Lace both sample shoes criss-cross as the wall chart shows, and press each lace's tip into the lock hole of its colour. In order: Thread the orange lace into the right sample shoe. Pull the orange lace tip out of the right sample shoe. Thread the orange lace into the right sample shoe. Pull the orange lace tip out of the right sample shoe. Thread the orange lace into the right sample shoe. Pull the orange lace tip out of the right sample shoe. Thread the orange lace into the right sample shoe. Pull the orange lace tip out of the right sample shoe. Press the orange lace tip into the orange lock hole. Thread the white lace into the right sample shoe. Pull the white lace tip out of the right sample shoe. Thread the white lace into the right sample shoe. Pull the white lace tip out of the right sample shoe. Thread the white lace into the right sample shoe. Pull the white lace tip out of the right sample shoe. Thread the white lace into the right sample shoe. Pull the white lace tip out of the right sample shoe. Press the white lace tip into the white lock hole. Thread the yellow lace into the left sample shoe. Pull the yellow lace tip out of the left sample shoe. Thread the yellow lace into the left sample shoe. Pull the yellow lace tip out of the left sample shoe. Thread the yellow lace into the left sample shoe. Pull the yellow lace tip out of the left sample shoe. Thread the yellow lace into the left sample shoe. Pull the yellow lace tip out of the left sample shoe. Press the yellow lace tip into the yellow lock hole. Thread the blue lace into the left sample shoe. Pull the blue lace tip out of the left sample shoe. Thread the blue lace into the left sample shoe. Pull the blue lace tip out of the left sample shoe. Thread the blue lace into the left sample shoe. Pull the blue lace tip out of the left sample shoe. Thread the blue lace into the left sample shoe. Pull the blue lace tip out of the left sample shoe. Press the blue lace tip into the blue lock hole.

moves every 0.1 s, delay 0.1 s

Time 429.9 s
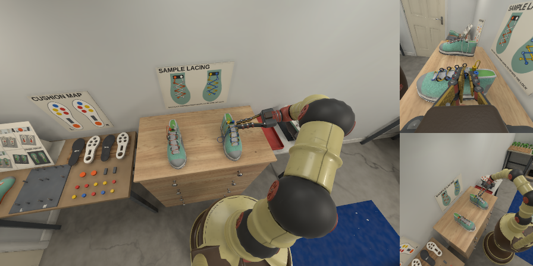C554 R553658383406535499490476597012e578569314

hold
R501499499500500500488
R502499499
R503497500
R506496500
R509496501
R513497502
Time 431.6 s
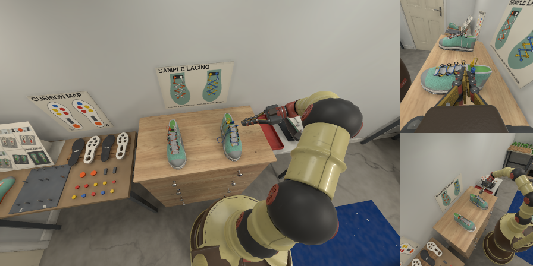C554 R557655383413550502488475596003e574563308

R490489494503502481500
R490491494503502483500
R494494496502502488500
R498497498501501493500
R501499500
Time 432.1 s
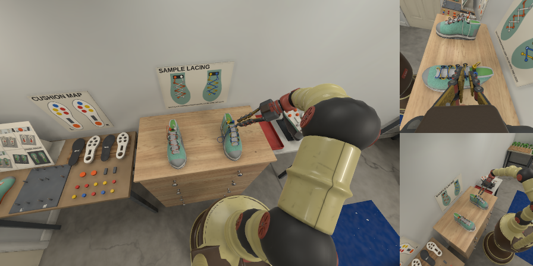C554 R553651382429569508485474595012e563552296

hold
hold
hold
hold
R503502500497498506500
R505505501495496511500
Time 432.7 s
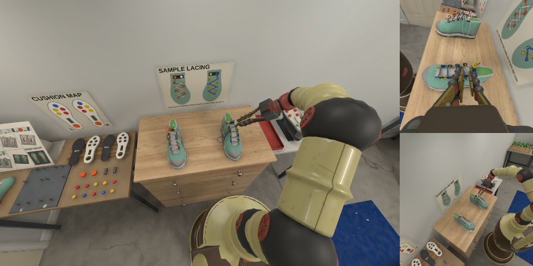C554 R553651382428570507485474595012e564553297

R506508503493496514500
R505506503493496514500
R505506502493496514500
R505506502494496514500
R504507501494497513500
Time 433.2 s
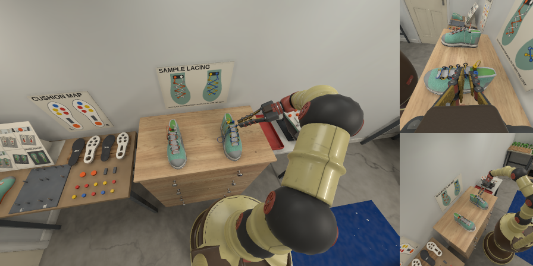C554 R555655383414551494482483597012e574565312

R502506501495497512500
R499505500497498508500
R496504499499499504500
R494502498
R495502498
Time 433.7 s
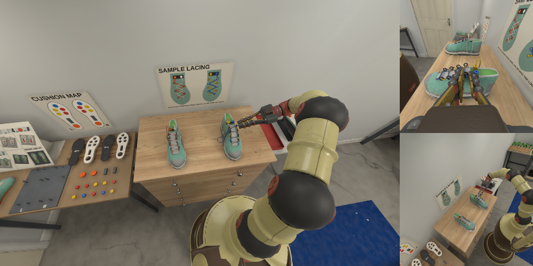C554 R554658384408538487481486597012e577571318

R497501499
R499500499
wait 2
R501500499
R501499499500500500488
hold
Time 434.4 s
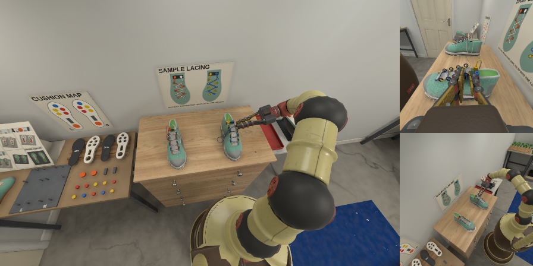C554 R553658384408538487481486597012e577571318

hold
hold
hold
hold
hold
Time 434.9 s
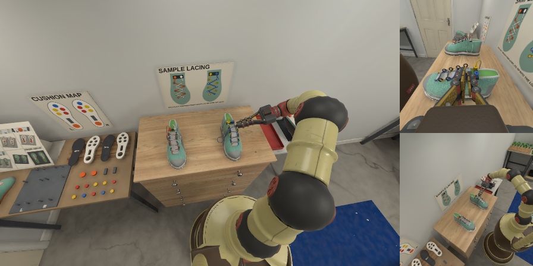C554 R553658384408538488481486597003e577571318

R501500499
hold
R503499500
R505497500
R508496502
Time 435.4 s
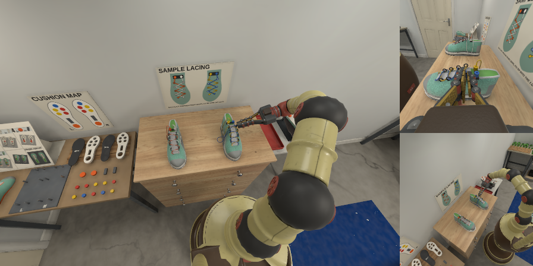C554 R554658384408538487481486597003e577571318

R512496503
R517496506
R519495507
R514496505
hold
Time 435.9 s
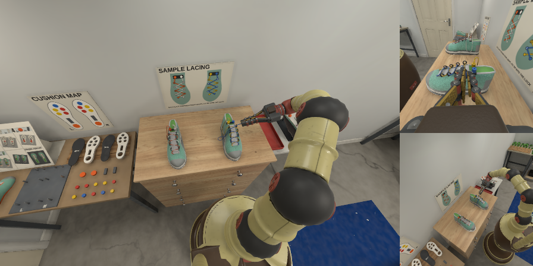C554 R560656386408538487481486597003e580573320

hold
hold
R511490501503503492500
R520479503506506483500
R526466504504510476500
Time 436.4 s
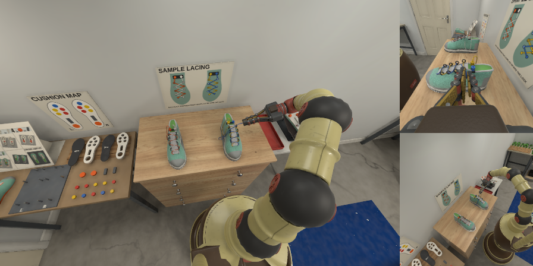C554 R564653386412548493484484597003e579567314

R525462503498515476500
R521459502490520481500
R515459501484523487500
R512460500481526491500
R511459499481527492500
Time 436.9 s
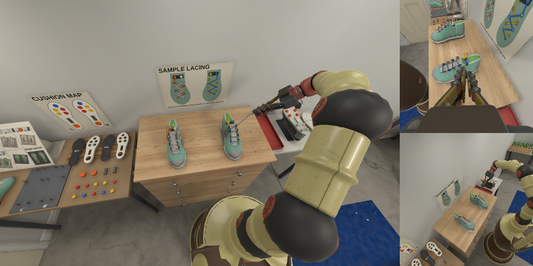C554 R572633388432573509517504599003e569549299

R512459498483528493500
R512459498484529494500
R512460498485530495500e484485478
R512460499486531495500e484486478
R511460499488531496500e485486479
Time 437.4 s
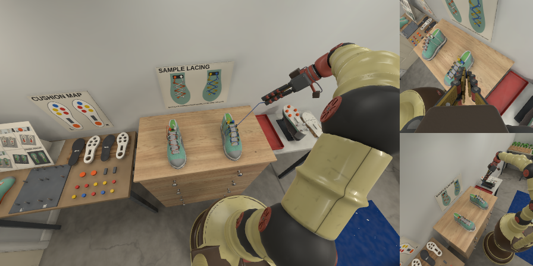C554 R578612388448584518565524572003e561540287

R512459499489532497500e486487480
R512461499490532497500
R510462502492531498500
R506473511495523499500
R501485521497514500500
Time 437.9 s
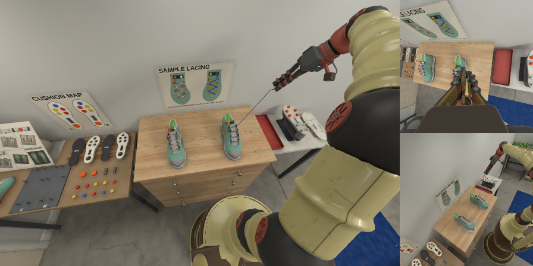C554 R582594390465589528592528526003e556535281

R497497528499506500500
R495505528500502499500
R495517518501501498500
R494529505501501496500
R493544492502501493500
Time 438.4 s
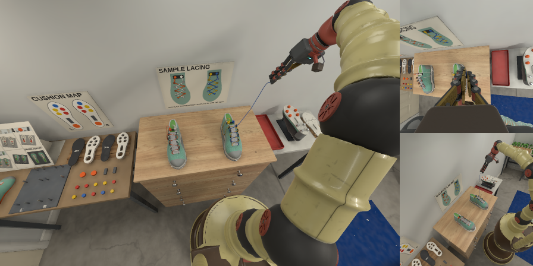C554 R579599400469591529595526519003e557536286

R493554484502501491500
R492560480502502490500
R492562479501502490500
R492562478501501491500
R493561477501501492500
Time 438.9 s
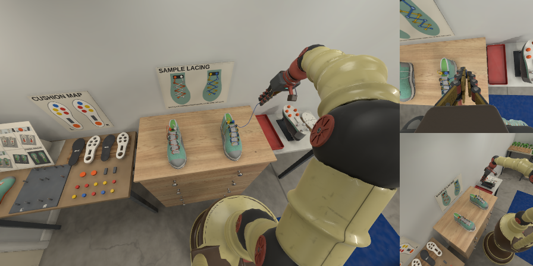C554 R575630392485594532598510517003e550538276

R494557473501501493500
R495554470501501494500
R497550468501501496500
R498547467500501497500
R500544465
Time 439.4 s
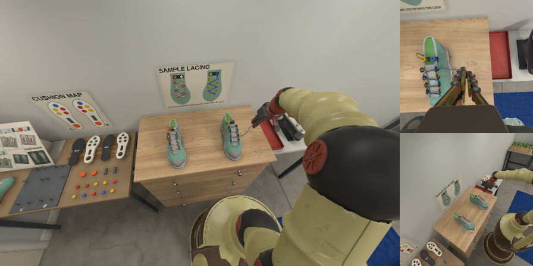C554 R572658377494594534599500516003e547541269

R500543463
R500542463
R501540464
R502532467
R503523471
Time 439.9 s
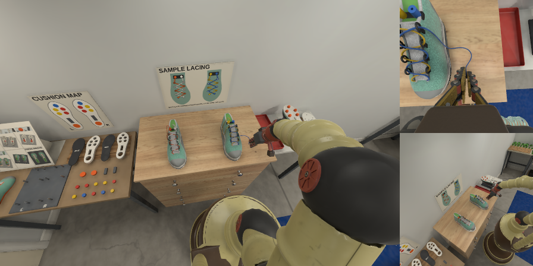C554 R572679360495594534599500516003e546546264

R503513474
R504508477499500500514
R503504485499500500512
hold
R501501499
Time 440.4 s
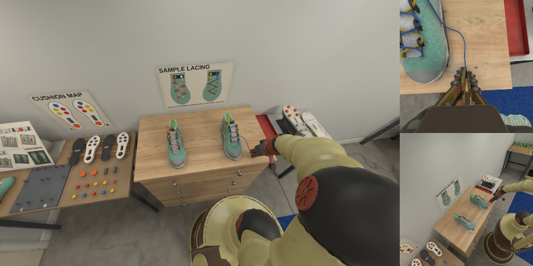C554 R573682351495594535599500516003e544547259

hold
hold
hold
hold
R501499502499500500500
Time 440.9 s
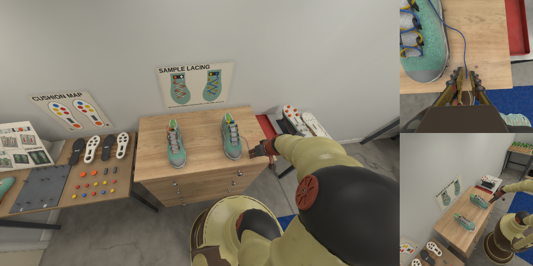C554 R573683350495594534599500516018e544547260

R500498509491500499500e505499514
R498497516483500498500e511498533
R498497521478500497500e514499547
R499498521478500496500
R500501514485500497500
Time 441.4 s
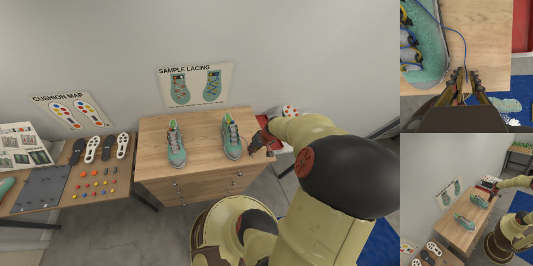C554 R572682357499600507599500516018e549547277

R500502506493500499500
R501500500498500500500
hold
hold
R500500500
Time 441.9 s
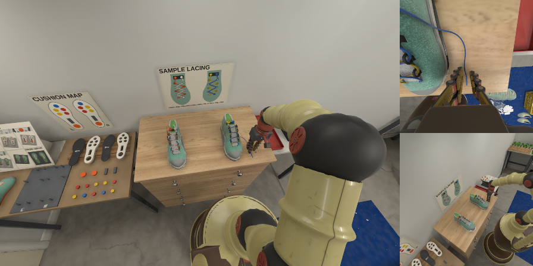C554 R572683359500600500599500516018e550548282

hold
hold
R502505496500501500500
R503510493500502500500
R502511494
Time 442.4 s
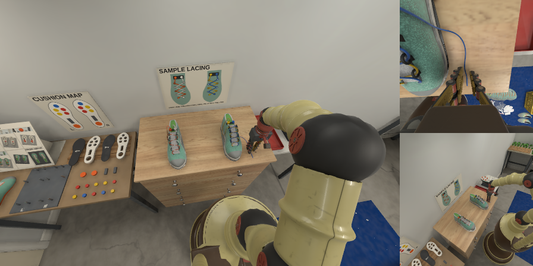C554 R572685358501600499599500514018e551549282

R502508498
R501504499
R501503499500501500482
hold
R501503499500500500500
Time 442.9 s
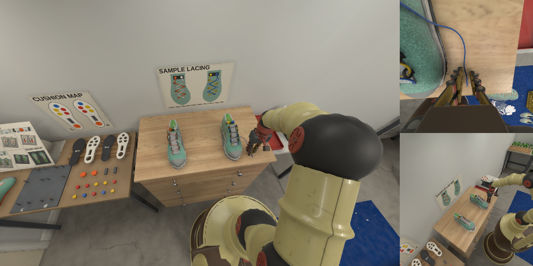C554 R572687357500600500599500513017e551549283

hold
hold
hold
hold
R502501500
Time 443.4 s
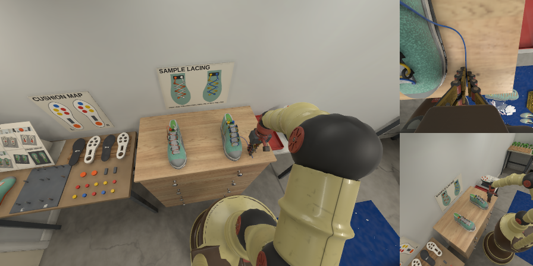C554 R572687357500600500599500514002e551549283

hold
hold
hold
hold
R502491501500500501500
R501480502501498503500
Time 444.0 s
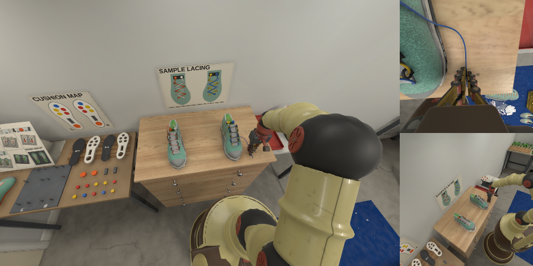C554 R572686357500600500599500514002e551549283

R499472506503492509500
R497471510506486516500
R496470515509483521500
R495469517511482522500
R495471516513481522500
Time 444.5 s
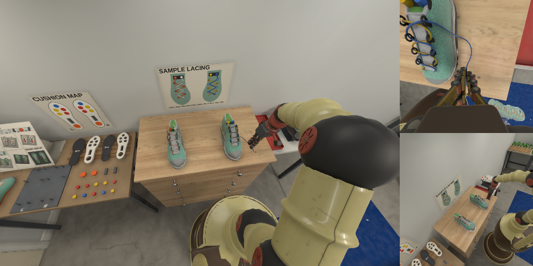C554 R570671363473596508590523537002e554546280

R495472517514481522500
R494474517516482522500
R494475518518484522500
R493478519519485521500
R493480520520486521500
